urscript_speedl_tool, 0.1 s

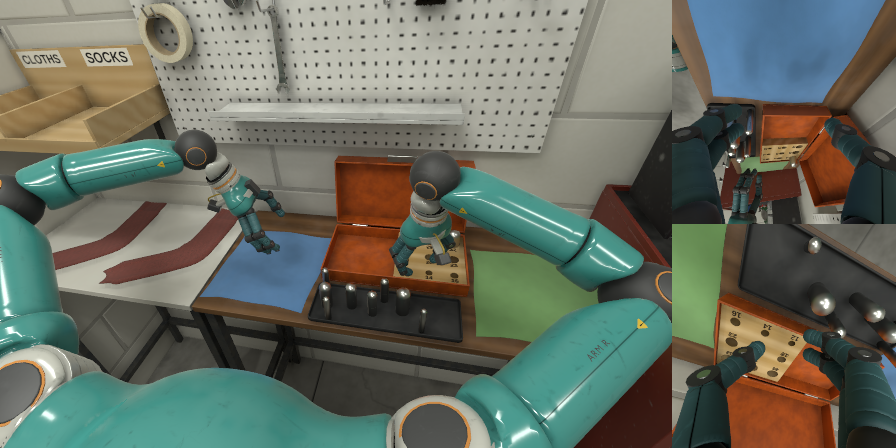R 135 488 500, 3 97 24, -97 9 -23, 41, tips 0 -29 146, 12 29 147, -12 29 147. L -169 464 603, 44 89 10, 9 -16 98, 90, tips 0 54 146, 12 -53 147, -12 -53 147. Base. Camera 596, -4 61 79, 100 7 0

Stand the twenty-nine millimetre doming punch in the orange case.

speedl(in_tool([0.054, 0.088, 0.001, 0.01, 0.01, -0.53]), a=5) # right
rq_move(172) # right
set_thumb([0.000, 0.000, 0.000]) # right
set_index([0.000, 0.000, 0.000]) # right
set_middle([0.000, 0.000, 0.000]) # right
speedl(in_tool([0.000, 0.000, 0.000, 0.00, 0.00, 0.00]), a=5) # left
rq_move(73) # left
set_thumb([0.000, 0.000, 0.000]) # left
set_index([0.000, 0.000, 0.000]) # left
set_middle([0.000, 0.000, 0.000]) # left
set_base([0.000, 0.000, 0.00])
